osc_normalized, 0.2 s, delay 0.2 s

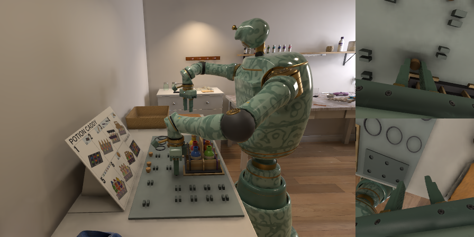R 398 -211 183, -1 0 -100, 57 -82 -1, 42. L 477 222 33, 0 0 -100, -1 -100 0, 20. Base. Camera 470 970 496, -1 -95 -30, -100 1 -3

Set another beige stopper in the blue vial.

[0.000, 0.000, 0.000, 0.000, 0.000, 0.000, 0.24, 0.004, 0.002, 0.062, 0.000, 0.000, 0.000, 1.00, 0.000, 0.000, 0.000]
